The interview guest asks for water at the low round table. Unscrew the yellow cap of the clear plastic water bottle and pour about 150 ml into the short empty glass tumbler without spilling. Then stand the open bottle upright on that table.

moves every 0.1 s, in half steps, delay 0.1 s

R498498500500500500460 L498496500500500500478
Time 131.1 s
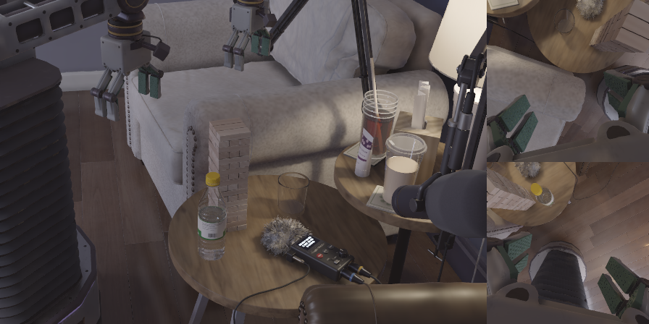C531 R447649541500600500447500415112e370603477 L504660634500600500447500415112e438617709

R502500500500502500460 L492498497500500498500
R510504501500506500460 L481502491
R525514506500512500500 L464510481499498494500
R541524508500518498500 L446518468498496490500
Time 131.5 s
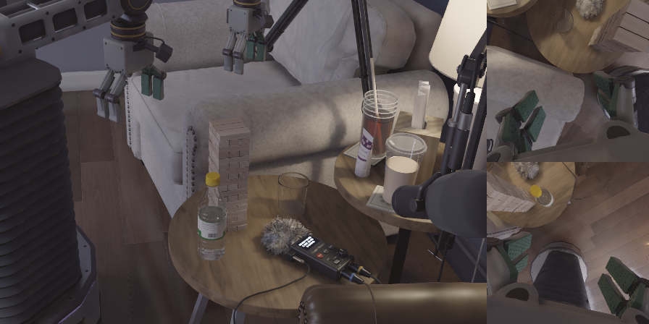C531 R448650541499600500444500417112e370603477 L502661632501600500447500415090e438617709

R559534513500524498500 L428526455496494487500
R575542515500530498460 L417530449494494485500
R580550518500534498474 L411534444494494483500
R582554520500534498500 L410538442495492481500
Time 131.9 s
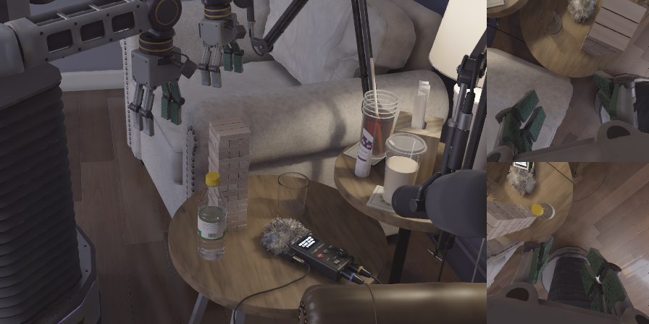C531 R462658544499600500430499429054e378606485 L487668623511599498451503413090e433617713

R578554520500534498500 L414542437495492481500
R574556519501534496500 L423542434493492479500
R568552516499532496500 L428546427494490475500
R556546515498528498500 L436550426492490473500
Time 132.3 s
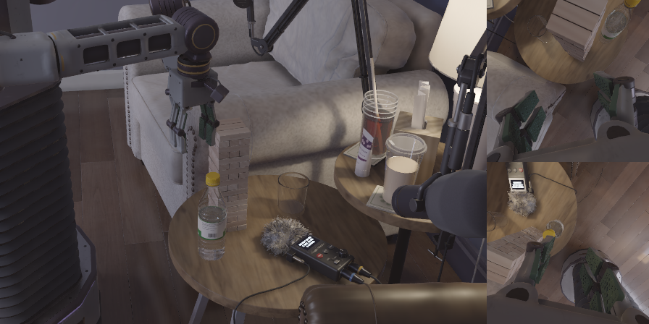C531 R480672549499600500413499451054e389613505 L468679608530595495459508409090e436620710

R541532512500522498500 L447554423492490471500e558534436
R523520508501514496500 L457554425492488471500e562542422
R512510502499516496500 L465552422493488469500
R504500499498528498500 L473552427492488471500
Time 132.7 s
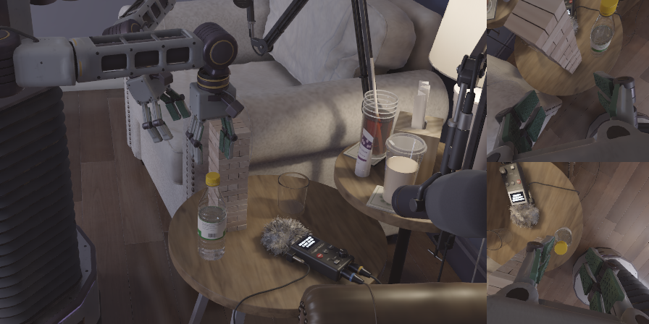C531 R487677550499600500408500461054e392616513 L460689594547588493468510406090e446626699

R500498502500544498500 L478552432492488471500
R498496500500562498500 L483548439492490471500
R496496499500578500500 L486546443492490471500
R496496499500584500500 L492544446492488471500
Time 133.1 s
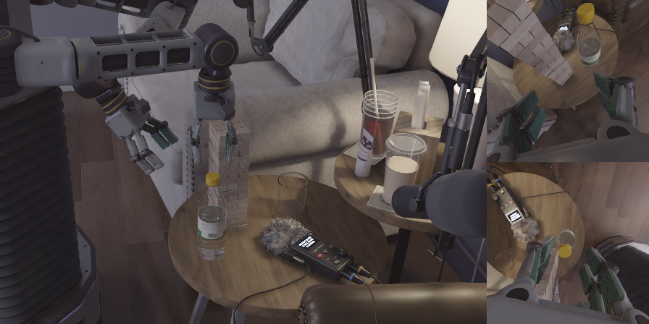C531 R487678550500600500400500498054e393616514 L455700580565575493478510403090e454640678

R496496499500584500500 L498544449494488471500e507548412
R498496500500584500500 L501542452494490471500
R498496500502586500500 L505540454494490471500
R496498499500586500500 L506540458494488471500
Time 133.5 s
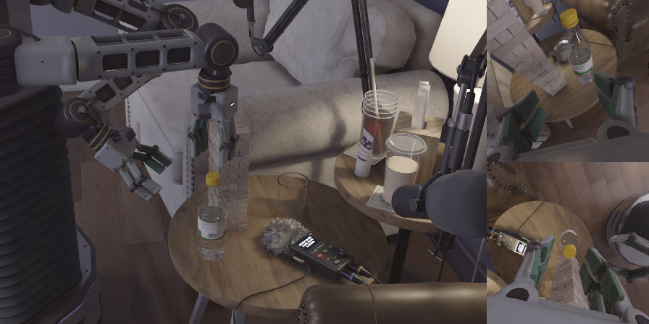C531 R488677551500600500422500563054e393616515 L455711568582558496490508401090e455654656

R496498499500584500500 L510540461494488471500
R496496499500586500500 L510540461494490471500
R498496500500586500500 L512538463494490473500e479532436
R496496499500586500500 L511534467494490475500e478528442
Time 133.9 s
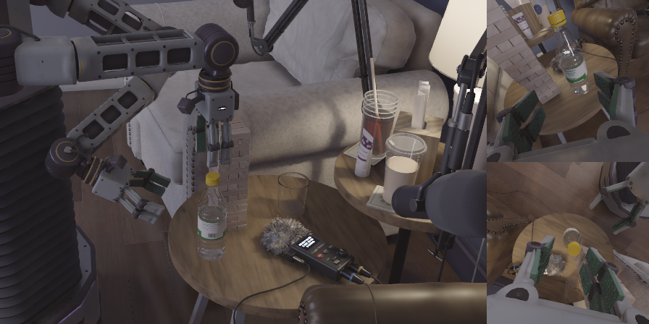C531 R487678550500600500466500594054e393616515 L457718560591541500498505400090e452661645

R496496499500584498500 L510528471495492477500e477526450
R496496499500586498500 L507524479496494483500e479522463
R498496500500586500500 L504514486498496490500
R498496502500584500500 L503508492499498494500
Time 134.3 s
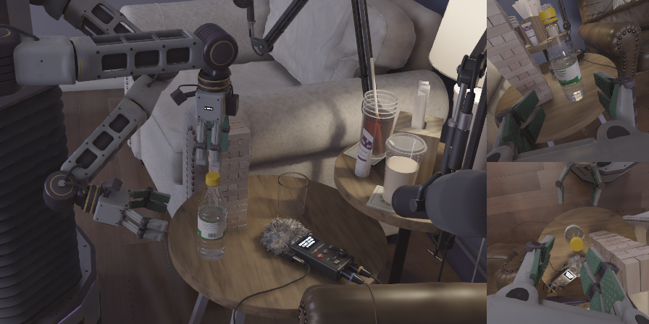C531 R487677550500600500528500596054e393615514 L459725554596528505505501400090e447666633

R496498501500584500500 L501502496499500496500
R496498497500584500500 L498498498
R496496497502584500500
R496496499502584500500
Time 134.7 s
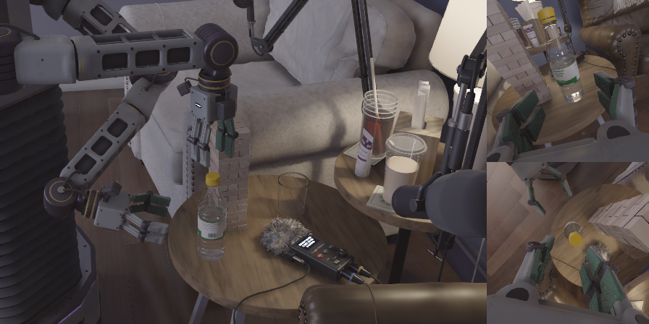C531 R487678550500600500583500555054e393615515 L459725553597526505505500400090e446668632

R496496499500584500500
R498496500500586500500
R498496500500586500500
R496498499500586500500
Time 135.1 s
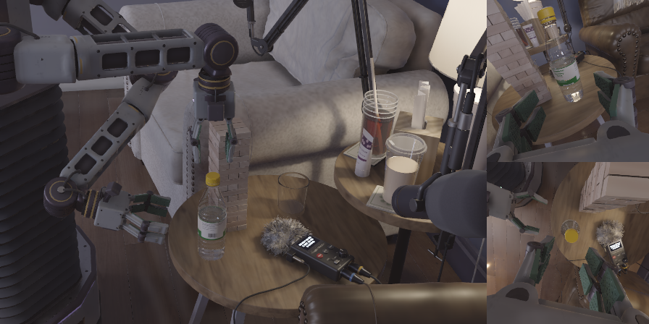C531 R487677550500600500600500497054e393615515 L459726554597526505505500400090e446668632

R496498499500586500500
R498496500500582500500
R498496500500570500500
R496496499500554500500
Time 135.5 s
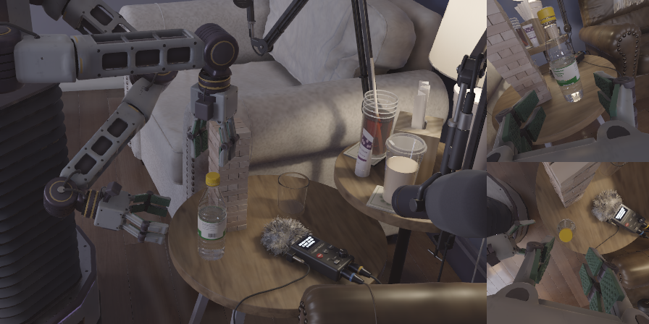C531 R488677551500600500585500447054e393615515 L459726554597526505505500400090e446668632

R496496499500530500500
hold
hold
hold
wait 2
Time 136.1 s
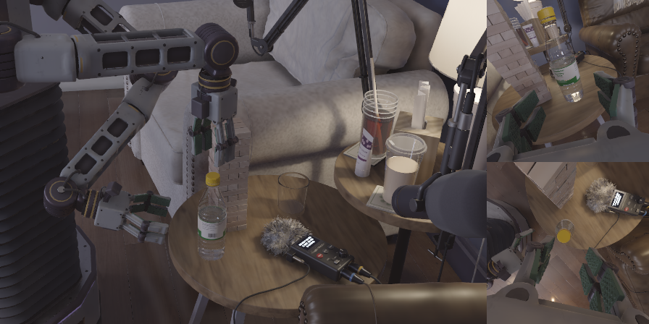C531 R487677551500600500573500432054e393615515 L459726554597526505505500400090e446668632

R494494499 L498496500
hold
hold
L498496500
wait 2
R496502501 L508498501
